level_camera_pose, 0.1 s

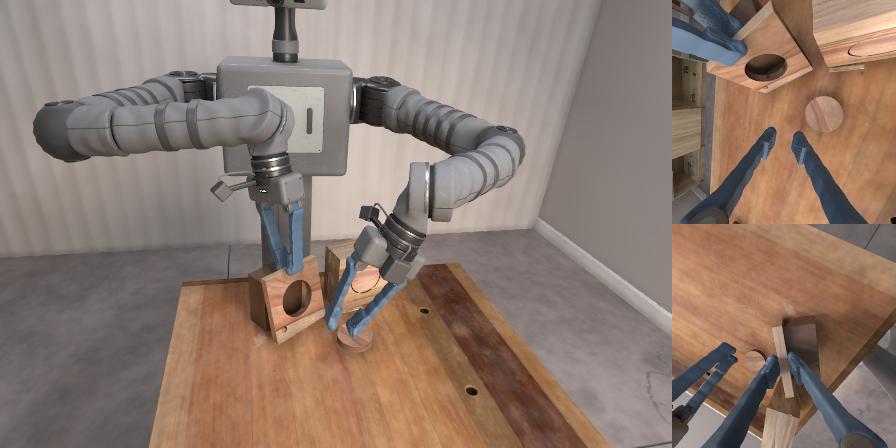R -63 409 631, 18 97 -17, -70 25 67, 13. L 34 451 535, -44 89 -9, 87 45 21, 25. Camera 533, 2 46 89, 100 -5 0
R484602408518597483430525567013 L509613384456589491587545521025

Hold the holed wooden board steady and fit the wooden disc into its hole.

R484602408518597483430524567000 L510614387460592499584537539034
